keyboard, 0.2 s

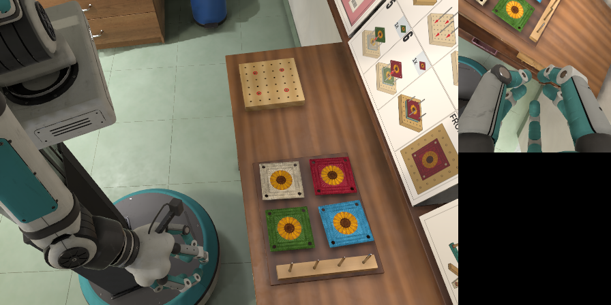R -114 704 194, 58 81 7, -18 21 -96, 37, tips 0 -20 147, 19 -6 147, 12 17 147, -23 31 147, -19 -6 147. Camera 1755, -5 85 53, 100 6 0

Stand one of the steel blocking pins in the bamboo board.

> d22 f3 s1 i1 e4 j7
